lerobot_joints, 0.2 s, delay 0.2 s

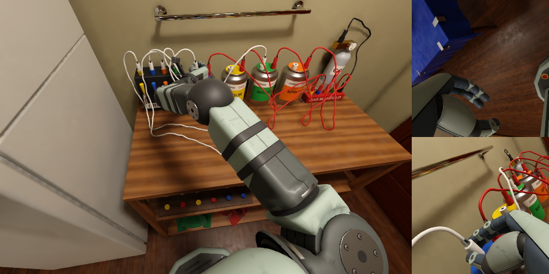R joints 113 -8 7 57 63 14 117, 737 -312 238, 97 -21 -11, -21 -98 -4, 10, tips 9 28 103, 19 48 106, 5 52 105, -8 36 47. L joints 158 -2 -72 121 15 -70 8, 120 439 252, -32 -70 -63, 40 -71 58, 26, tips 13 -20 104, 20 -59 105, 5 -59 105, -8 -34 56. Torso joints 595. Base. Head -27 50. Camera 122 -35 584, 57 -30 -77, -46 -89 0
{"right_j1.pos": 112.7, "right_j2.pos": -8.5, "right_j3.pos": 7.3, "right_j4.pos": 56.9, "right_j5.pos": 63.0, "right_j6.pos": 13.6, "right_j7.pos": 116.6, "right_grip.pos": 12, "right_thumb_x.pos": 9.1, "right_thumb_y.pos": 27.5, "right_thumb_z.pos": 103.2, "right_index_x.pos": 19.2, "right_index_y.pos": 48.4, "right_index_z.pos": 106.3, "right_middle_x.pos": 5.1, "right_middle_y.pos": 51.5, "right_middle_z.pos": 105.2, "right_ring_x.pos": -8.2, "right_ring_y.pos": 35.8, "right_ring_z.pos": 46.5, "left_j1.pos": 158.5, "left_j2.pos": -1.9, "left_j3.pos": -72.5, "left_j4.pos": 121.3, "left_j5.pos": 15.1, "left_j6.pos": -70.0, "left_j7.pos": 8.3, "left_grip.pos": 33, "left_thumb_x.pos": 13.0, "left_thumb_y.pos": -19.8, "left_thumb_z.pos": 104.4, "left_index_x.pos": 20.2, "left_index_y.pos": -58.7, "left_index_z.pos": 105.1, "left_middle_x.pos": 5.4, "left_middle_y.pos": -58.9, "left_middle_z.pos": 104.7, "left_ring_x.pos": -8.3, "left_ring_y.pos": -34.1, "left_ring_z.pos": 55.8, "t1.pos": 595.2, "forward.pos": 0.0, "left.pos": 0.0, "turn_left.pos": 0.0, "pan.pos": -27.5, "tilt.pos": 50.0}

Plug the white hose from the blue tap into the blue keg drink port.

{"right_j1.pos": 111.5, "right_j2.pos": -8.4, "right_j3.pos": 7.2, "right_j4.pos": 56.3, "right_j5.pos": 63.1, "right_j6.pos": 14.0, "right_j7.pos": 117.2, "right_grip.pos": 0, "right_thumb_x.pos": 13.5, "right_thumb_y.pos": 49.4, "right_thumb_z.pos": 93.7, "right_index_x.pos": 18.2, "right_index_y.pos": 36.4, "right_index_z.pos": 101.3, "right_middle_x.pos": 4.5, "right_middle_y.pos": 41.3, "right_middle_z.pos": 100.6, "right_ring_x.pos": -8.2, "right_ring_y.pos": 35.4, "right_ring_z.pos": 46.9, "left_j1.pos": 158.5, "left_j2.pos": -2.0, "left_j3.pos": -72.3, "left_j4.pos": 121.3, "left_j5.pos": 15.1, "left_j6.pos": -70.0, "left_j7.pos": 8.4, "left_grip.pos": 33, "left_thumb_x.pos": 12.7, "left_thumb_y.pos": -19.4, "left_thumb_z.pos": 104.4, "left_index_x.pos": 20.2, "left_index_y.pos": -59.3, "left_index_z.pos": 105.1, "left_middle_x.pos": 5.4, "left_middle_y.pos": -58.9, "left_middle_z.pos": 104.7, "left_ring_x.pos": -8.3, "left_ring_y.pos": -34.1, "left_ring_z.pos": 55.9, "t1.pos": 595.2, "forward.pos": 0.0, "left.pos": 0.0, "turn_left.pos": 0.0, "pan.pos": -27.4, "tilt.pos": 50.0}
